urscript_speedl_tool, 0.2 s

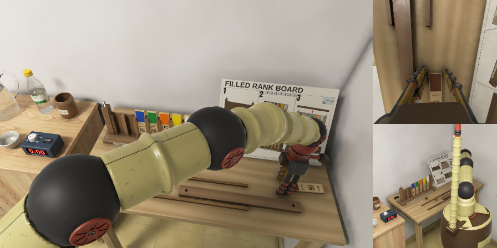R 351 804 483, -1 100 0, 8 1 100, 49. Base. Camera 1605, 0 72 70, 100 0 0

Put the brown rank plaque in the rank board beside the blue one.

speedl(in_tool([0.000, 0.000, 0.000, 0.00, 0.00, 0.00]), a=5)
rq_move(205)
set_base([0.000, 0.000, 0.00])
